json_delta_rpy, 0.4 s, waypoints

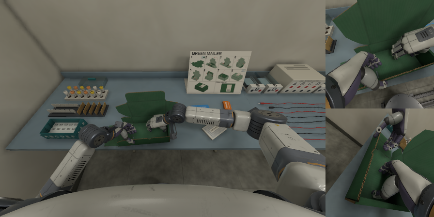R 445 32 18, 11 0 -99, 9 100 1, 66, tips 14 8 124, 20 88 125, 4 88 125, -13 89 122, -27 91 109. L 389 159 57, -12 -51 -85, -97 -11 20, 53, tips 15 -11 124, 21 -79 125, 4 -79 125, -12 -80 122, -28 -82 109. Base. Head 0 52. Camera 124 0 636, 62 0 -79, 0 -100 0

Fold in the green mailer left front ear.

{"right": {"position": {"x": -0.4, "y": -1.4, "z": -4.8}, "rotation": {"roll": -0.3, "pitch": 0.2, "yaw": 0.3}, "grip": 0.70, "thumb": {"thumb_x": 0.3, "thumb_y": -1.9, "thumb_z": 0.0}, "index": {"index_x": 0.7, "index_y": 0.6, "index_z": 0.1}, "middle": {"middle_x": 0.0, "middle_y": 1.0, "middle_z": 0.0}, "ring": {"ring_x": 0.0, "ring_y": 0.2, "ring_z": 0.0}, "little": {"little_x": -0.3, "little_y": 1.4, "little_z": -0.5}}, "left": {"position": {"x": -3.4, "y": 15.0, "z": -4.7}, "rotation": {"roll": 0.0, "pitch": -0.4, "yaw": -4.0}, "grip": 0.50, "thumb": {"thumb_x": 0.8, "thumb_y": -4.7, "thumb_z": 0.0}, "index": {"index_x": 0.0, "index_y": -0.2, "index_z": 0.0}, "middle": {"middle_x": 0.0, "middle_y": 0.4, "middle_z": -0.1}, "ring": {"ring_x": 0.0, "ring_y": -0.2, "ring_z": 0.0}, "little": {"little_x": 0.1, "little_y": 0.3, "little_z": -0.1}}, "head": {"pan": -0.1, "tilt": 0.0}}
